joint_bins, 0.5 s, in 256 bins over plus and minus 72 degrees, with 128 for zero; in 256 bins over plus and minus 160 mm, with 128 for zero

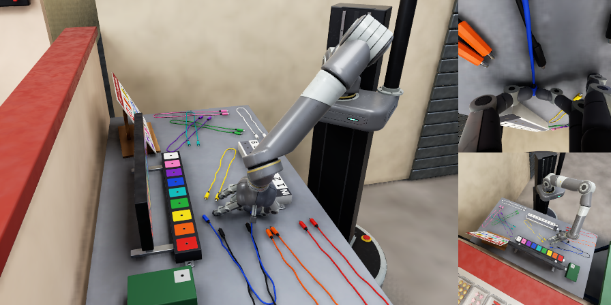R joints -28 61 -38 94 1 66 37, 539 -82 811, -36 -29 -89, 39 -91 14, 4, tips 0 -16 159, 30 107 171, 0 12 160, -30 104 172. Torso joints 777. Base. Camera 1370 367 1535, -74 -47 -48, -53 85 -1

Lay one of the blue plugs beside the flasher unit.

127 124 127 129 126 130 127 0 128 128 128 128 134 125 128 128 128 128 124 130 128 128 128 128
